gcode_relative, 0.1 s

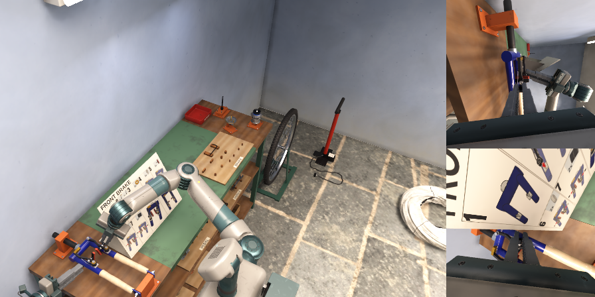R 664 -52 117, 39 8 -92, -90 -16 -40, 10. L 666 107 116, -7 -98 -20, 7 -20 98, 10. Base. Camera -181 648 1568, 31 -69 -66, -89 -46 6

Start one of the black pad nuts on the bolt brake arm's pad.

T1 G91 G1 X0.0 Y0.0 Z0.0 A0.0 B0.0 C0.0 S0.0
T2 G91 G1 X0.3 Y-1.2 Z0.8 A0.0 B0.0 C0.0 S0.3
